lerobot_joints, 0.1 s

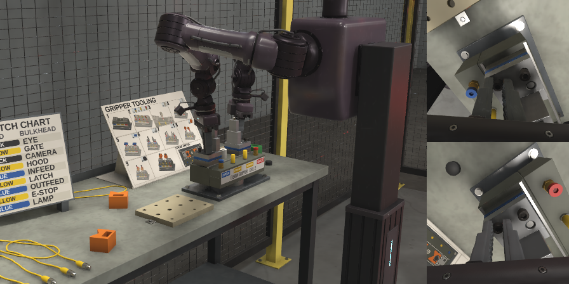R joints 91 38 -103 103 -73 -2 95, 465 -124 139, 3 8 -100, -87 49 1, 12. L joints 103 29 -117 106 -63 8 43, 432 91 139, -5 -7 -100, 84 -55 0, 12. Torso joints 844. Base. Camera -726 1569 657, 59 -77 -25, -79 -61 1
{"right_j1.pos": 91.1, "right_j2.pos": 37.5, "right_j3.pos": -102.6, "right_j4.pos": 103.1, "right_j5.pos": -73.3, "right_j6.pos": -2.0, "right_j7.pos": 94.8, "right_grip.pos": 11, "left_j1.pos": 102.6, "left_j2.pos": 29.3, "left_j3.pos": -117.1, "left_j4.pos": 106.4, "left_j5.pos": -63.5, "left_j6.pos": 8.4, "left_j7.pos": 42.8, "left_grip.pos": 11, "t1.pos": 844.2, "forward.pos": 0.0, "left.pos": 0.0, "turn_left.pos": 0.0}

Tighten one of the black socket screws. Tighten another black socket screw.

{"right_j1.pos": 91.4, "right_j2.pos": 37.4, "right_j3.pos": -103.0, "right_j4.pos": 102.8, "right_j5.pos": -72.7, "right_j6.pos": -1.5, "right_j7.pos": 88.1, "right_grip.pos": 24, "left_j1.pos": 101.7, "left_j2.pos": 30.1, "left_j3.pos": -115.9, "left_j4.pos": 107.0, "left_j5.pos": -64.1, "left_j6.pos": 7.2, "left_j7.pos": 49.0, "left_grip.pos": 24, "t1.pos": 844.2, "forward.pos": 0.0, "left.pos": 0.0, "turn_left.pos": 0.0}
